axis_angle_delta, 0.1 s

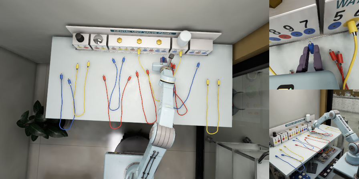R 791 -130 55, 77 1 -64, 1 -100 -1, 13. Base. Camera 494 35 1264, 9 1 -100, 5 -100 0

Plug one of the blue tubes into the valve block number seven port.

position: -1.6 0.0 -0.6; rotation: 0.33 -0.76 -0.56 0.1; gripper: 0.0
base: 0.0 0.0 0.0
